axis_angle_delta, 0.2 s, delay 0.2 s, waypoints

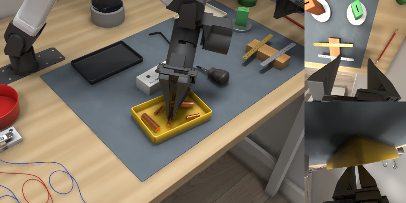R 431 -138 17, 45 -63 -64, 82 58 0, 9. L 398 295 104, -7 0 -100, 3 100 -1, 75. Camera 814 -540 581, -54 48 -69, 65 76 3

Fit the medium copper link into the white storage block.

right position: -0.7 0.1 0.4; rotation: 0.30 0.94 -0.19 2.3; gripper: 0.4
